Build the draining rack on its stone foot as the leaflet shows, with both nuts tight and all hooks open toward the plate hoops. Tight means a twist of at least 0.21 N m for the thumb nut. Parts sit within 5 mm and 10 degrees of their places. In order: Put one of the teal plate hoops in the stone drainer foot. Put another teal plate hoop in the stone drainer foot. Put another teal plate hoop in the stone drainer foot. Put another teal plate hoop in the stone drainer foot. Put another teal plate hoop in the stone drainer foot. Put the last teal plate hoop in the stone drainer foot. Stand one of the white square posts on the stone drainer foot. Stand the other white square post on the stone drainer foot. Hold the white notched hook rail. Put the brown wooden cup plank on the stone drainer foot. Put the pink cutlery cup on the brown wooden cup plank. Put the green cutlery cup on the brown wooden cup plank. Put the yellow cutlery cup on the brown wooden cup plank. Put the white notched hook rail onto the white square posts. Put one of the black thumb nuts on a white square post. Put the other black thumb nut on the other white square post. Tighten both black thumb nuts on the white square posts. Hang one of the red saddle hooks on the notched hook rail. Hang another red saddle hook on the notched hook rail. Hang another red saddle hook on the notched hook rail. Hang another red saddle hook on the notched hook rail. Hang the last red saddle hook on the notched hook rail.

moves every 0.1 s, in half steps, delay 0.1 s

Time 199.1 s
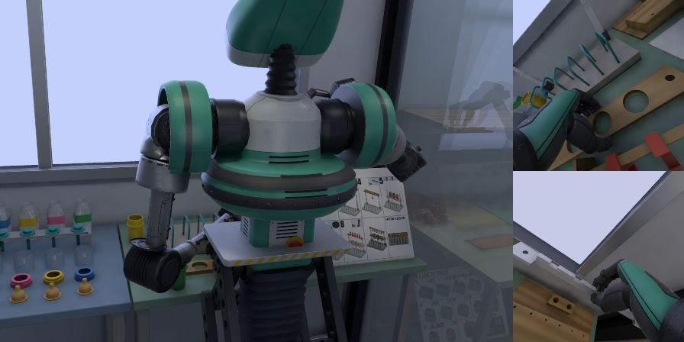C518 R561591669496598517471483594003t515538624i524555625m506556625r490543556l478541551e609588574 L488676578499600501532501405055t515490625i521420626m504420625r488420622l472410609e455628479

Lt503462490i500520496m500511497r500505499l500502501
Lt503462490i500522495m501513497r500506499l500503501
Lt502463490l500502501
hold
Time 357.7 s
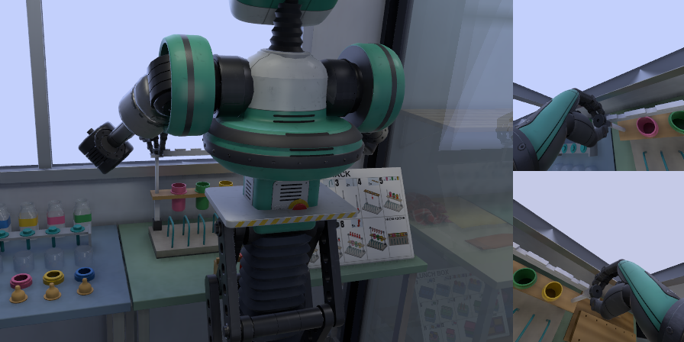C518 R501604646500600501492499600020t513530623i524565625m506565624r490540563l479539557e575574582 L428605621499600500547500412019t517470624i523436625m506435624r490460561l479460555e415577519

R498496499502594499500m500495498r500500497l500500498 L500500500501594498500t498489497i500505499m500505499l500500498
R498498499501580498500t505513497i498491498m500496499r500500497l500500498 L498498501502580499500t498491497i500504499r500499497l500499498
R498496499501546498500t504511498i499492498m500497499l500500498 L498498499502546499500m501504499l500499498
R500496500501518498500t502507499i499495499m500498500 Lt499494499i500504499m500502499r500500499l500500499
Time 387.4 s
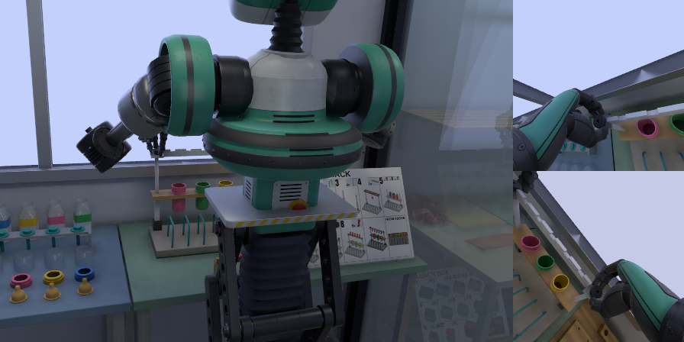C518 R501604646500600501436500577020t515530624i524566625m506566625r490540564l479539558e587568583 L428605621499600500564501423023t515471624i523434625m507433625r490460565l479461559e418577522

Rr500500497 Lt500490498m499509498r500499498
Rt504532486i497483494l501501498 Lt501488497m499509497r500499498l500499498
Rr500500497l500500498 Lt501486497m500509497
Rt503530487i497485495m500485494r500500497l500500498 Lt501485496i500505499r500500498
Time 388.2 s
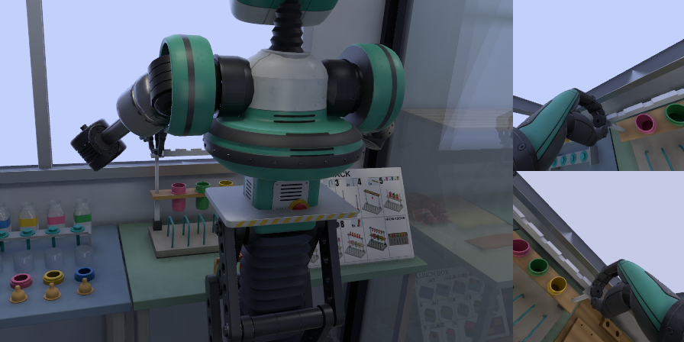C518 R500604646500600501452499588019t512531624i524564625m507566625r491541558l479540553e586569583 L428605621499600500547500412019t516470624i524436625m506434626r490459560l479460555e415575520

R500498500500564500500t508525491r499501499l500501499 L499498498501564498500t500480493m500513495
R501498502501564498500t511524491i498490497l500501499 L500498500502564501500
R504496501501546498500t514524492i498492498r499501499 L500498500502546501500t499478492i498510497r500500499l500500499
Rt516524492r500502499
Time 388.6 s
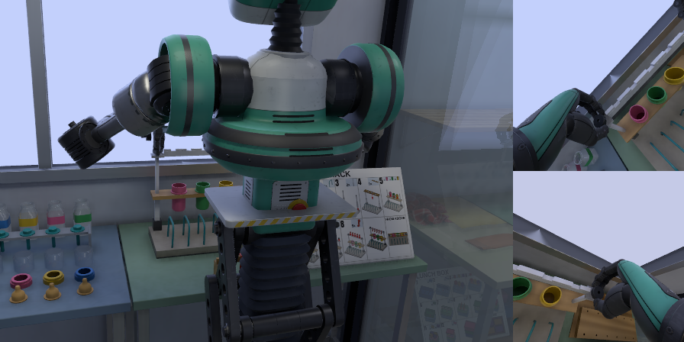C518 R500604646500600501497499600018t506531623i524561624m507566625r490542556l478542551e576572583 L428605621499600500502500400020t518470624i524435625m506435626r490458559l478459553e410572516

R504496501500506500500t517523492i498493498 L502498499t497476491i498513496m500514494r499499498
Rt517523492m499486494r500501500 L502498499500502500500
Rt517522493i498493498 L502498499t496475491i499515496m500515494l500499499
Rt514520494i498494498m499488496 Lt497476491i499514496m500514494r500500499
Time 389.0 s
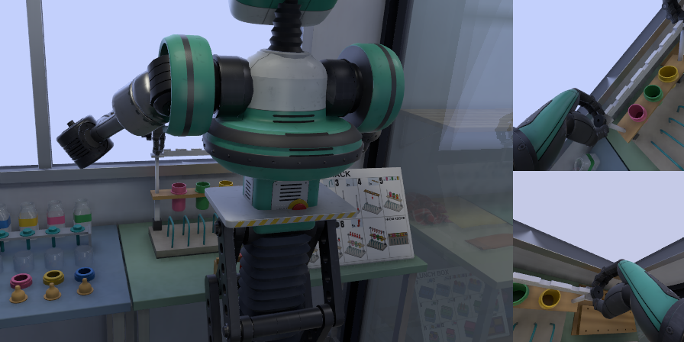C518 R500604646500600501500499600018t508531623i524562625m507566625r490543556l478542551e576572583 L428605621499600501500501400019t518470624i523435625m506435626r490457557l478459552e410572515

R502498501501500498500t507509498i499497499m500494498 Lt498489497i500506499m500506498
R502498501500498500500t499500500i500500499m500501500 L502500499498500499500t500500499i500499500m499500500r500500501l500501501
R502498501500498500500t499499500i500501500 L502500499498498499500t500501500i500498500m499499500r500500501
R502498501500498500500t500499500i500502500m500502500 L502500499500496500500t500501500i499497500m500498500
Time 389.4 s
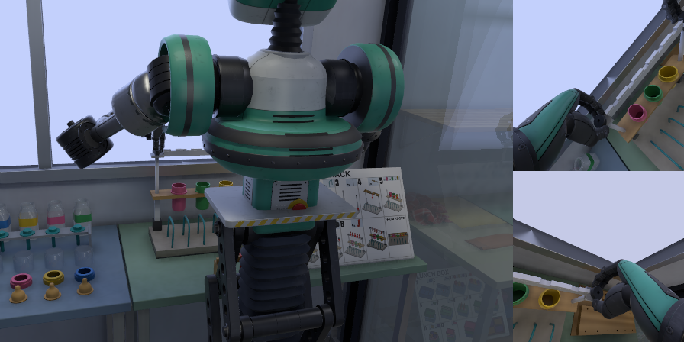C518 R500604646500600501499499600022t507528624i524563625m507567625r490543556l478542551e576572583 L428605621499600500501500400022t518472624i523434625m506434626r490457557l478459552e410572516

R502500501500472500500t500499499i500502500m500502500 L502500501500472500500t500501500i500497500m500498500
R500500500498436499500t500497499i500504500m500504500 L500500500498436499500t500503500i500496500m500496500
R502500499498414499500t504493500i499507500m500505500r500498503l500498504e559482497 L502498501498414499500t498506500i500495500m500495499r500502503l501501502
R502500499499408502500t506494501m500503500r500499503l500499503 L502498501499408502500i500497500r500502504l501501504
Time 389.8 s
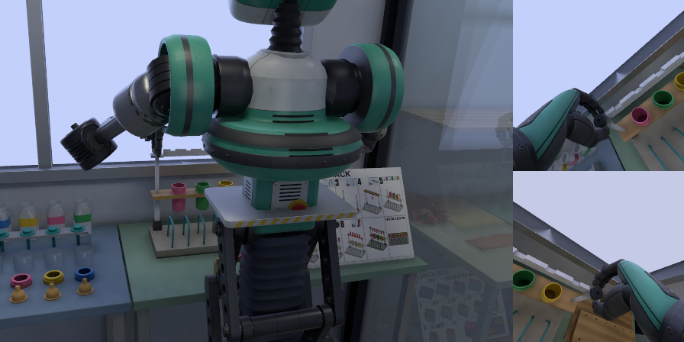C518 R500604646501600501469500595028t507526623i524567625m507570625r490543556l478542551e580571583 L428605621500600500531500405028t518474624i523430626m506431626r490458558l478459553e412574517

R502498501499432502500t506497501m500501500r500498506l501498506 L502498501499434502500t498503500r500500504
R500498500499468502500t504501501i500500501m500499500r500498508l501499506 L500498500499470502500t498498500i501502500m500501500r500501506l501501505
Rt502508501i500494501m500493500r500499506 Lt498494500i501507500m500507500
R497500497t501511500i500489500m500489500 Li500511500m500511500
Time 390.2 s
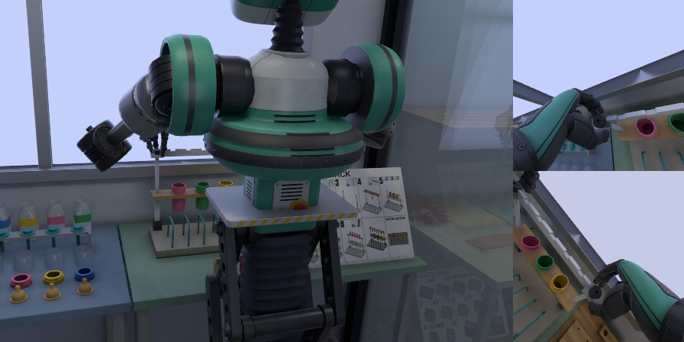C518 R501604647501600501435500576034t514522624i524571625m507572625r490540564l479539559e587568583 L429605621500600500564500423032t516476624i524429626m506429625r490460564l479461558e418576522

Rt501508499i500497499m499496499 Lt500495500i500506500m500505500r500500501
R500500500500502500500t502518494i499493497m499492496r500500498l500500498 Lt500498499i500501499m500501499
Rt504530488i498488496m499488494r500500497 Lt502483495i499506498m500506497r500499498l500499499
R500498500t505532486i498484495m499484493r500500497l501500497 Lt503472489i498513495m499513494r500500497l500500497
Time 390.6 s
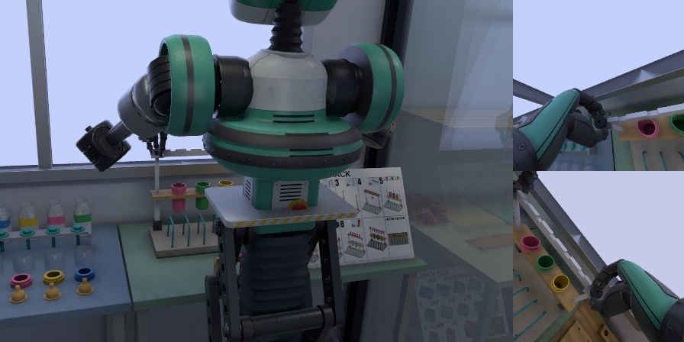C518 R500604646501600501436500577020t514531624i524565625m506566625r490540564l479539558e587568583 L428605621499600500564500423022t515472624i524436625m506433625r490460566l479461559e418576523

Rt505531486m499483493r500500497 Lt504466486i497517494m499517492r500500497l501500497
Rt505532486i497483494m500481492r500500497l501501497 Lm499518492r500500497l501499497
Rr500500497 Lt504467486i498516494m500519491r500500497l501499498
Rt506530487m500482493r500500497l500500498 L499500498500500500500t504468487i498515495r500500497l500500498
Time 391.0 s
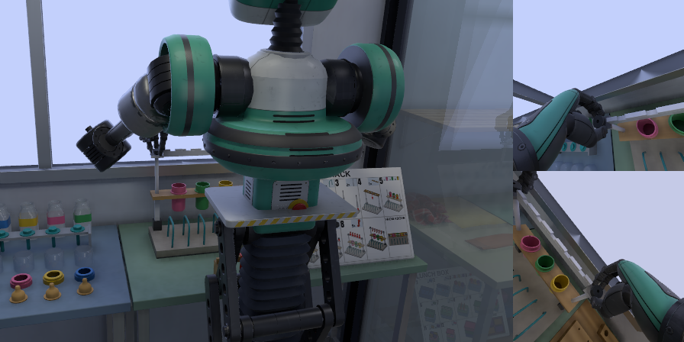C518 R500604646501600501436500577019t513531624i524565625m506566625r490540561l479540555e587568583 L428605621499600500564500423019t515470624i523438625m506433625r490460562l479460556e418576523

R501498498502518501500t506529488i498485495m499484493r500501497l500500498 L498500499500518500500t504470487i498514495m499518492r500500497l500500498
R501498498502544501500t505528489i498486496m498484494l500500498 L500498500500542500500t503472488l500500498
R498498499500560500500t505526490m498485494r500501498l500501498 L499498498501558498500t503474490i498513496m498516494r500499497l500499498e466486472
R500498500500564500500t506525490i497488496 L499498498501564498500t502475490m499514494l500499498
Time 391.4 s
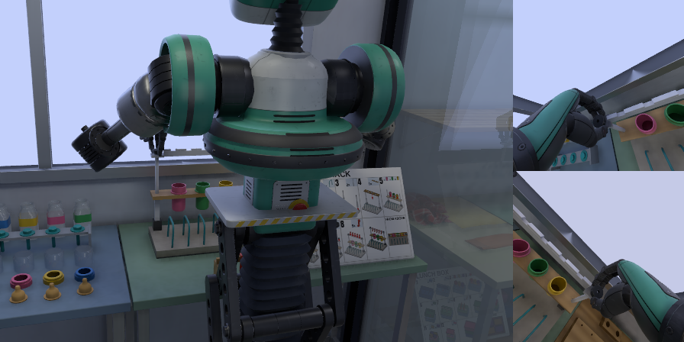C518 R500604646500600501458499591019t511531624i524563625m506567625r490541557l479540552e584570583 L428605621499600500542500409018t516469624i524437625m506435625r490460558l479460553e414575519

R502498501501564498500t508524491i498490496r499501499l500501499 L498498499500564500500t501476491i498512496
R502498501501562498500t509523492i498490497m500486494l500501499 L500498500502562501500m500513495r500499499l500499499
R501498502500546500500t511522492i498491497r500501499 L502498501502546499500t499477492m500512495
Rt513522492r500501499 Lt497478492r500499499
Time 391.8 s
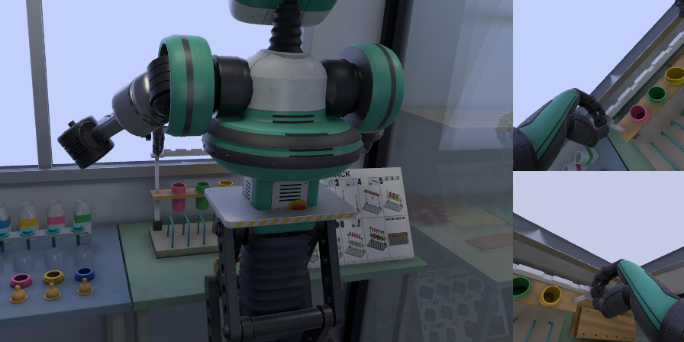C518 R500604646500600501497499600017t507531623i525562624m506566625r490542556l478542551e576572583 L428605621499600500503500400019t520470624i524435626m505436625r490458557l478458551e410572516

R504496501501506498500t515522493i497494498 Lt495478492m500510495r499499499
Rt516522493 L505498497500502500500m500510496
Rm500487495 Lt495477491r500499500
R502498501t514521493i498494498 Lt497478492
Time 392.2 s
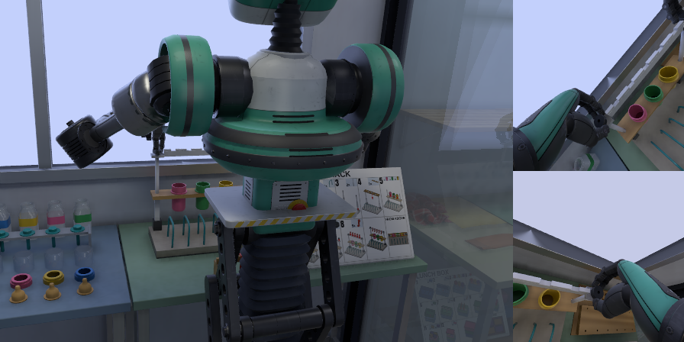C518 R500604646501600501500499600018t508531623i524562624m506566625r490543556l478542551e576572583 L428605621499600501501501400019t519470624i524435626m505436625r490458556l478458551e410572515

R502498501500500500500t507510498i499497499m499494498 Lt497489497i499507498m500505498
R502498501500498500500t499500500i500499500m499500500 L502500499498500499500t500501500i501500500m500500499r500501500
Rt499499500i500501500m499501500 Lt500501500i500499500m500499500
R502498499500498500500t500499500i500502500m500502500 L502500501500498500500t500501500i500498500m500499500
R502500499500476500500t501499500i500503500m500502500e525492500 L502500501500476500500t500501500i500497500m500498500
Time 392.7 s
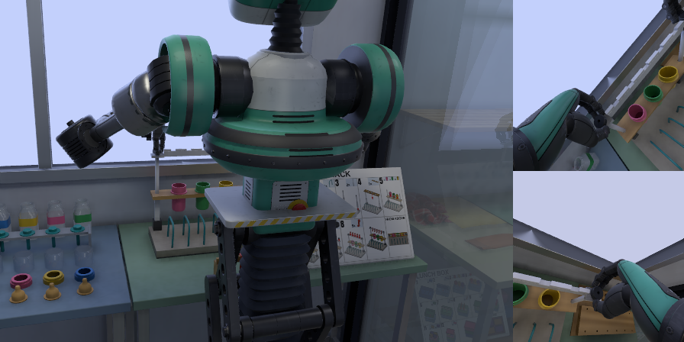C518 R500603646501600501499499600022t506528624i524563625m506567626r490543556l478542551e576572583 L428605621499600500501500400023t519472624i524435626m505434625r490458556l478458551e410572515

R502500501500440500500t501498500i500503500m500504500 L500500500498440499500t500503500i500496500m500497500
R502500501498414499500t504493500i500508500m500505500r500498503l500499501 L500500500498416499500t498506500i500494500m500494500r500501502l500500502
R502500499498406501500t505494500m500503499r500498506l501498505 L502498501499408502500t497505500i500496500r500501506l500501503
R500500500499430502500t505496501i500504501m500501500r500499505l500499504 L502498501499430502500t497503500m501498500r500501505l501503504
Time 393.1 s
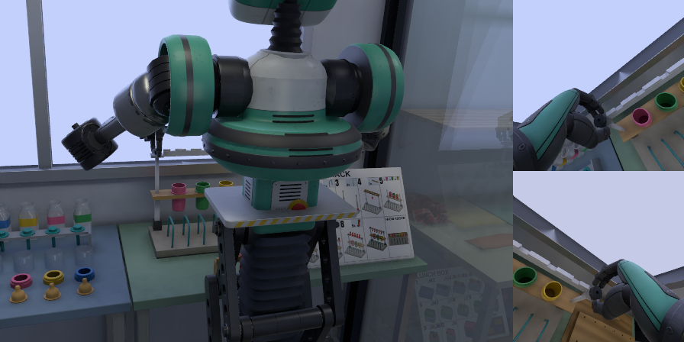C518 R500604646502600501455500589032t510524624i524570625m506572625r490541557l478541552e586569583 L428605621500600500545500410032t518476624i524429626m505429625r490459558l478458552e415575520

R498498499499466502500t504501501r500499507l501499507 L499498502499466502500t498499500i500501500r500501507l501502505
Rt503508500i500495500m500494500 Lt498493500i500507500m501506500l501501505
Rt502507500i500489500m500489500r500500504 Lt499490500i500511500m500511500l500500504
Rt501506500i500494500m500493500 Lt500491498i500505499m500504499r500499500l500500501
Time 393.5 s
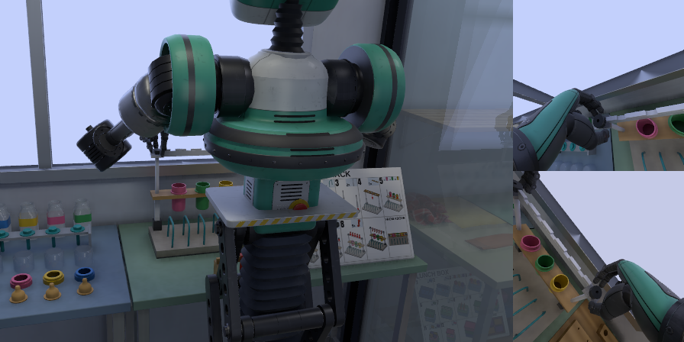C518 R500603646501600501436500577028t514526625i524569625m506569625r490540565l479539559e587568583 L428605621500600500564500423027t515474624i524432626m507432625r490460565l479461558e418576523

Rt500502500i499494500m500498500 Lt502480494i499509497m499509496r500499498l500499498
R502500501t501509497i499497498m500497498r500500499 Lt504467486i498514494m499514492r500500497
Rt502522493i498491497m500490496r500500497l500500497 Lt503468486i498515494m499517492r500500497l501500497
Rt503528489i498487495m500487494 Lt503468486i497516495m499519492r500500497l501499498
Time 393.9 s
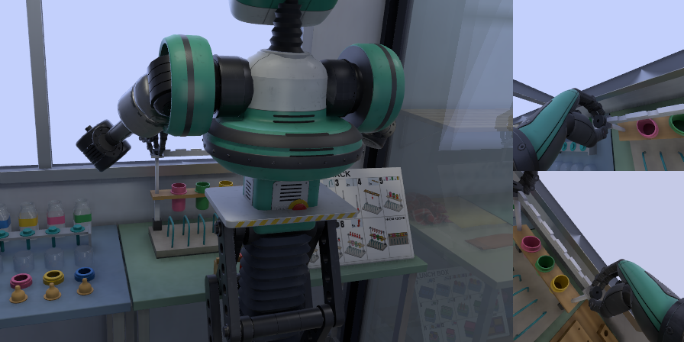C518 R500603646501600501436500576021t515528624i524564625m506565625r490540566l479539560e587568583 L428605621499600500564500423020t515469623i524437625m506432625r490460563l479460557e418576523

Rt502522493i498489497m499488496r500500497l501500497 Li497515495m499520492r500500497l501499498
Rt503523492i498487496m499487495r500500497l501501498 Lr500500497l500500498
Rt504526490i498486495m499485494r500500497l501501498 Lm499519492r500500497l500500498
Rt504529489i498486495r500500497l500500498 L501498498500516500500t503470487i498514495m499518492l500500498
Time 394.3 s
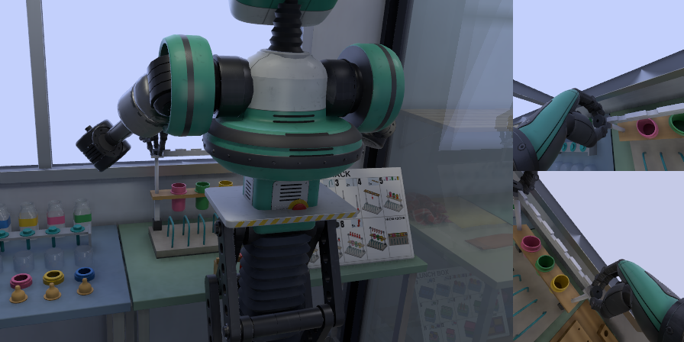C518 R500604646501600501436500576019t514530624i524563625m506565625r490540562l479540556e587568583 L428605621499600500564501423019t515469624i523437625m507433625r491460560l479460554e418576523

Rr500500497l500500498 L501498498500540500500t503472488i498513495m499517492r499499498l500499498
R500498500502510501500t504528490l500500498 L499498498501556498500t503473489i498512496m499516493l500499498
R501498498502526501500t504526490i497487496m500486494r500501498l500501498 L498498499501562498500t503474490r500499498e468482473
R501498498500536500500t504525490i497488496m500487494r500501498l500501498 L500498500500564500500t502474490m500514494r500499499
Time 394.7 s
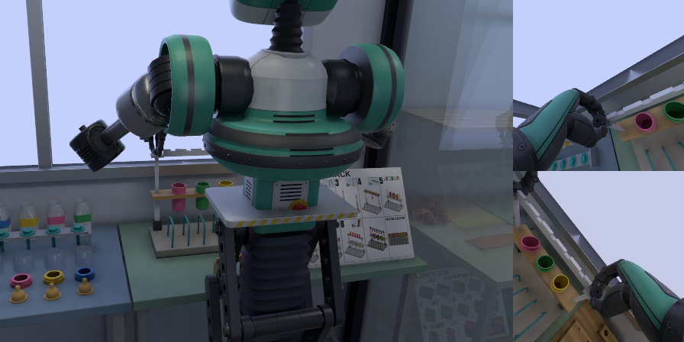C518 R500604646500600502439499580019t513530624i525563625m506565625r490540558l479540553e587569583 L428605621499600500538500408019t516469624i523436625m506434625r490459557l478459552e413574518

R500498500500538500500t505524491i497489496 L500498500502564501500t501474490
R501498502500538500500t505523492i498490497r499501499l500501499 L500498500502548499500
R502498501500538500500t507522492 L500498500501524498500t499474490r500498499
R504498501500534500500i498491497r500502499
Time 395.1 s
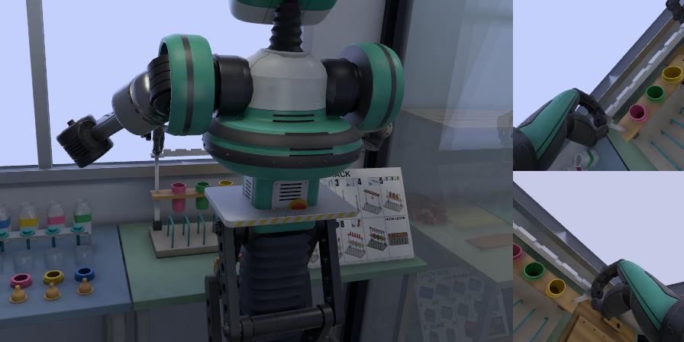C518 R500604646500600501460499592019t511530624i524562625m507566625r490541557l478541551e584570583 L428605621499600500503500400019t518469624i523435625m506435625r490458556l478458551e410572515

R502498501501526498500t509522492
R502498501501522498500 Lt496474490i499515495m499512495
R502498501502520501500 L502498499
R502498501502520501500t511523492e491498504
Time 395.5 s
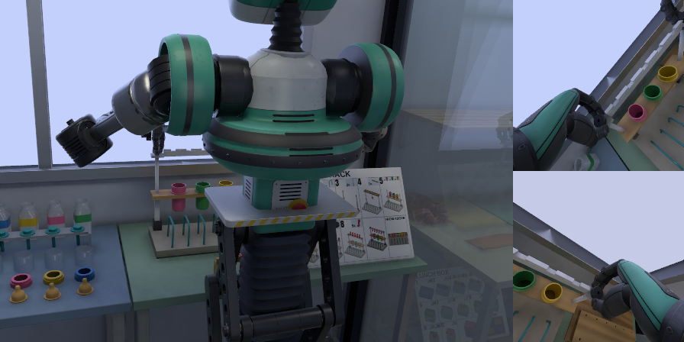C518 R500604646500600501481499598019t510530623i524561625m507566625r490543556l478542551e580572583 L428605621499600500500500400019t518469624i522435625m506435625r490457556l478458551e409572515

R504498499500520500500
R504498501500520500500t513524492
R502498501500520500500 Lt495473489m500513495
R502498501500516500500
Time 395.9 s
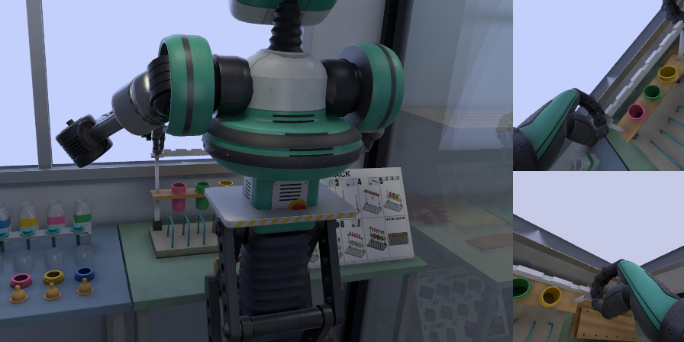C518 R500604646500600502495498600018t510530623i524561625m507566625r490543556l478542551e577572583 L428605621499600500500500400019t518469624i522435625m505435625r490457556l478458551e409572515

hold
Rt515524492
Lt496474490
Rt513523492 Lt497476491i499514496m500513495
